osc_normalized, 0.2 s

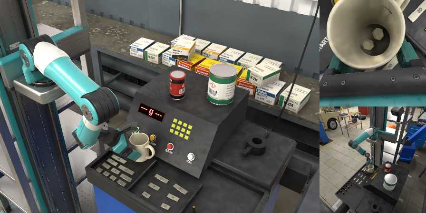R 517 36 82, 43 55 -71, 79 -62 0, 76. Camera 1184 -689 1021, -48 65 -59, 81 59 -1

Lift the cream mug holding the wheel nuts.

[0.000, 0.000, 0.038, 0.000, 0.000, 0.000, -0.40]
